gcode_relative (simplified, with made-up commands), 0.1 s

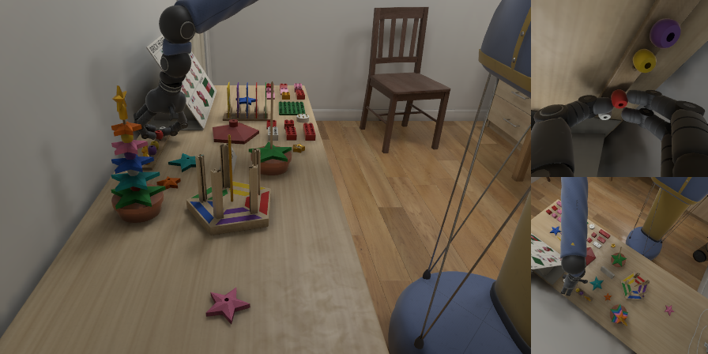R 1057 -134 766, 38 -26 -89, 83 51 21, 14, tips 0 -20 158, 15 19 160, -15 14 159. Camera 651 960 1245, 6 -87 -49, -100 -7 0

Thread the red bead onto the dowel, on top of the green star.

G91 G1 X-5.5 Y2.3 Z14.7 A0.0 B0.0 C1.0 S10.5
